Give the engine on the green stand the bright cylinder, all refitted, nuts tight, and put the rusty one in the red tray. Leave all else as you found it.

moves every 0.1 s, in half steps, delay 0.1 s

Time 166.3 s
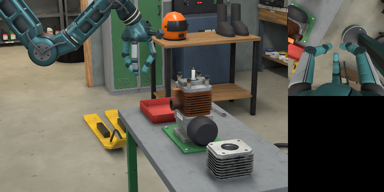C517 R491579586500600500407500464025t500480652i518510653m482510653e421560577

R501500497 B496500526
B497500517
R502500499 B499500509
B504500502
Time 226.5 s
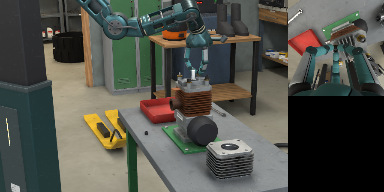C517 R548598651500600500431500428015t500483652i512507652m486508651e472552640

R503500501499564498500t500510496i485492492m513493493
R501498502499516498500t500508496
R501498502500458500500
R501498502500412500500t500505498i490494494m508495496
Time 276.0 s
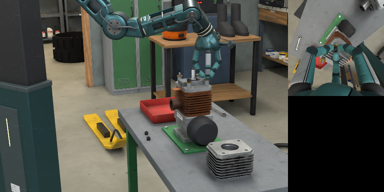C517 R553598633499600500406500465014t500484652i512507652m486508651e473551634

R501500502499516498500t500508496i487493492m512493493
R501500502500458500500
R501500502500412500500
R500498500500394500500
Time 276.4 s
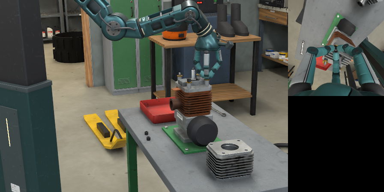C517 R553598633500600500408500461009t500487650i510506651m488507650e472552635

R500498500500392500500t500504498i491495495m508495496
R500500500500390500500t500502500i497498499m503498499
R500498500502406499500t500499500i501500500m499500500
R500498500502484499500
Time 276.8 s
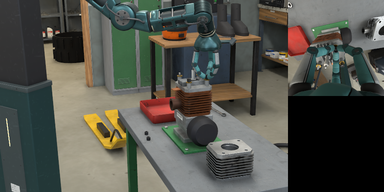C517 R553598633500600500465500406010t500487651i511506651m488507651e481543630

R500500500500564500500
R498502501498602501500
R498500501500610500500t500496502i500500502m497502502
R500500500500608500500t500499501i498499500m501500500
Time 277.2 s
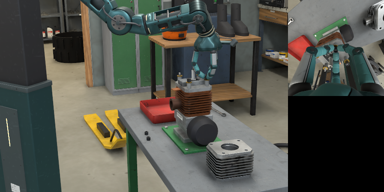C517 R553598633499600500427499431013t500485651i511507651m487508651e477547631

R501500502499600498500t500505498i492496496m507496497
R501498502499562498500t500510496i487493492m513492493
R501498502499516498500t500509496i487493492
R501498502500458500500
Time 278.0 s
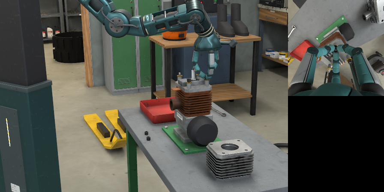C517 R553598633500600500431499427009t500487650i510506651m488507651e475549633

R501498502502406499500t500499500i501500500m499500500
R500498500502484499500t500499500i501501500m499501500
R500498500500566500500t500499500
R498500501500602500500
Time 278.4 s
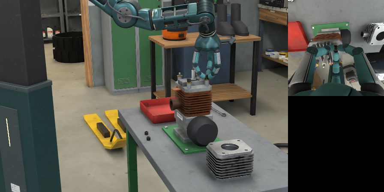C517 R553598633500600500460500408013t500486651i511506651m486508651e482541629

R498500501500608500500t500499502i500500501m498501501
R498500501500608500500t500501502i498499501
R501500502500600500500t500499500i498499499m501499500
R501500502500564500500t500504497i493496495m508495496
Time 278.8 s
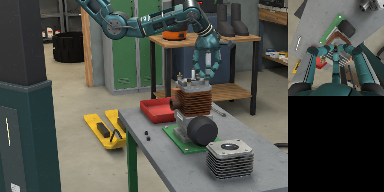C517 R553598633500600500406500465014t500485652i512507653m485509652e473551634

R501500502499516498500t500508495i488493492m513492493
R498500501499458498500t500508496i487493492m512493493
R500500500500412500500
R500500500501394502500
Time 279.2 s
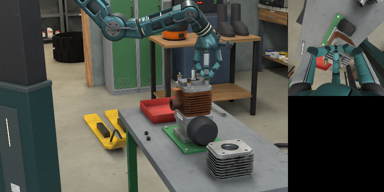C517 R553598633500600500408500461009t500488650i510506651m488507650e472553635

R500498500500390500500t500504498i491495495m508496496
R500498500500390500500t500501500i497498499m503498499
R500498500502406499500t500499500i501500500m499500500
R500500500502484499500
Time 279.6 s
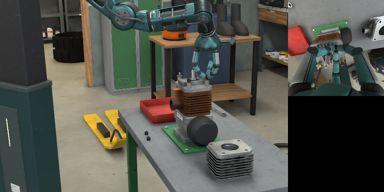C517 R553598633500600500465500406010t500487650i511506651m488507651e481543630

R499500498500566500500
R497500499498602501500
R498498501500608500500t500496502i500500501m497502501
R500500500499608498500t500498501i499500500m500500501
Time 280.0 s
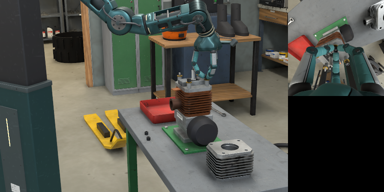C517 R553598633499600500428499431013t500485651i512507651m487508651e477547631

R501500502499602498500t500504499i493496497m506497498
R501500502499562498500t500509496i488493493m512493494
Rt500509496i488493493m513493493
R501498502500502500500i488493493
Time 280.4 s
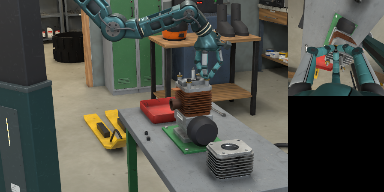C517 R553598633500600500402500483009t500487650i510506651m488507651e471553636

R503498501
hold
R501498502500492500500
R501498502500454500500
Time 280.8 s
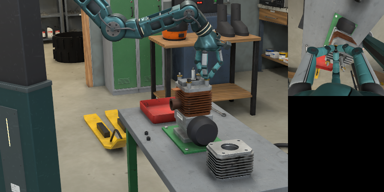C517 R553598633500600500402500482009t500487650i510506651m488507651e471553636

R501500502500414500500
R500500500500396500500
R500498500500392500500t500505498i491495495m508495496
R500498500500392500500t500502499i497498498m503498498
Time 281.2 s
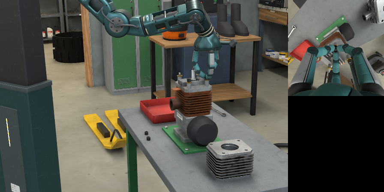C517 R553598633500600500431500427009t500487650i510506651m488507651e475549632

R501498502502406499500t500499500i501500500m499500500
R500500500502482499500i501501500
R500500500500564500500t500499500
R498500501500602500500
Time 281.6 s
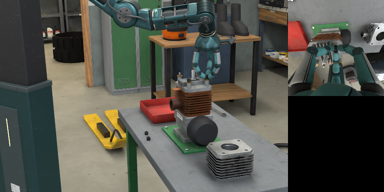C517 R553598633500600500461500408012t500486651i511506651m486508651e482541629

R498498501500610500500t500497501i500500501m498501501
R498500501500608500500i498499501
R501500502500600500500t500501500i498499499m502499499
R501500502500564500500t500506498i492496495m509495496
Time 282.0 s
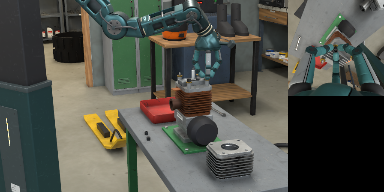C517 R553598633500600500406500465015t500483652i512507652m485509652e473551634

R501500502499516498500t500510496i487493492m514492493
R500500500499458498500t500508496i487493492m512493493
R500500500498412501500
R500500500500394500500
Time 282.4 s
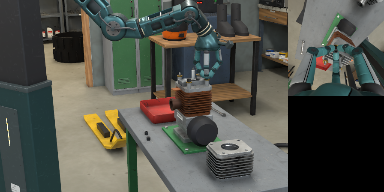C517 R553598633500600500408500461009t500487650i510506651m489507651e472553635

R500498500500392500500t500505498i491495495m508495496
R502498499500392500500t500501500i497498499m503498499
R500498500503406501500t500499500i501500500m499500500
R500500500502482499500t500499500i501501500
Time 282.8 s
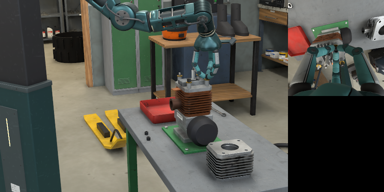C517 R553598633500600500465500406010t500487651i511506651m488507651e481543630

R502500499500564500500m500500499
R497500499498602501500
R498498501500610500500t500496502i500500501m498501501
R498500501499608498500i498499501
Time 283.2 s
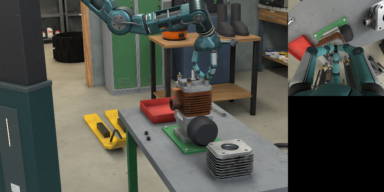C517 R553598633499600500428499431013t500485651i512507651m487508651e477547631

R501500502499600498500t500502499i497498498m502499499
R501500502500562500500t500508496i491495494m509495495
R501500502500516500500t500511495i487493492m513492493
R501500502500458500500
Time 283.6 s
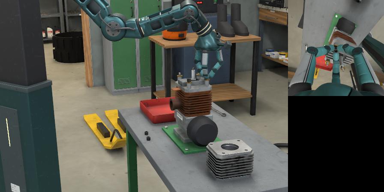C517 R553598633500600500402500482010t500487650i510506651m488507650e471553636

R500500500500414500500t500506497i488493493
R500500500500394500500
R500500500500390500500t500505498i491495495m508496496
R500500500500390500500t500502499i497498498m503498498
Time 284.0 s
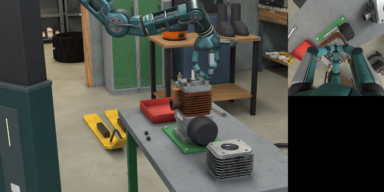C517 R553598633500600499432499427008t500487650i510506651m488507650e475549632

R500498500502408499500t500499500i501500500m499500500
R500498500502482499500
R500500500500564500500
R498500501500602500500
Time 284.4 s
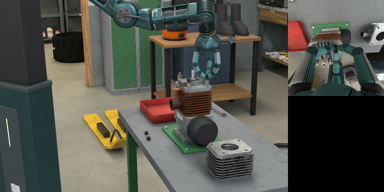C517 R553598633500600500461500408012t500486650i511506651m487508651e482541629

R498498501500610500500t500496502i503501502m497502502
R500500500500608500500t500501500i497498498m502499499
R501500502500600500500t500506498i491495495m508495496
R501500502499564498500t500510495i486492492m514492493
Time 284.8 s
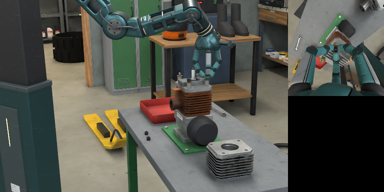C517 R553598633499600500406500465013t500485651i511507651m486508651e473551634

R501498502499516498500
R501498502500458500500m511494494
R501500502500414500500t500505498i490494495m509495495
R500498500500394500500t500504498i491495495m507496496
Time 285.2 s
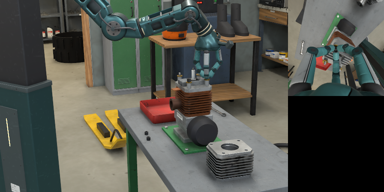C517 R553598633500600500408500461009t500487650i510506651m488507651e472552635

R500498500500390500500t500503498i493496496m506497497
R503500501500390500500t500502499i498499499m502499499
R501500502502406499500t500500499i501500500m499500500
R500498500502484499500t500499500
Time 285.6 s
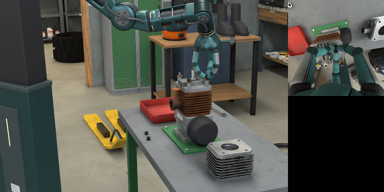C517 R553598633500600499465500406011t500486650i511506651m487507651e481543630

R500500500500566500500
R498500501500602500500
R498500501500608500500t500498502i500500501m498501501
R498500501500608500500t500498501m500500501
